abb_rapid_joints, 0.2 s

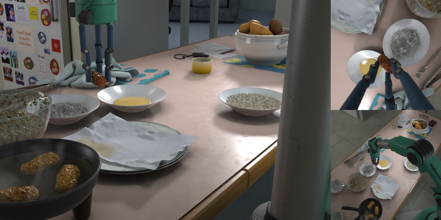R joints -31 26 28 76 1 50 5, 702 410 103, 0 1 -100, -44 90 1, 39. Torso joints 152. Camera -374 395 402, 93 -14 -35, -14 -99 1
MoveAbsJ [-31.2,25.7,28.4,76.2,0.6,49.6,4.6], vmax, fine, tool0;
g_MoveTo 38.7;
Set_torso [152.1];

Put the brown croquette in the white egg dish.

MoveAbsJ [-27.7,25.1,28.8,77.1,0.1,49.2,1.5], vmax, fine, tool0;
g_MoveTo 36.7;
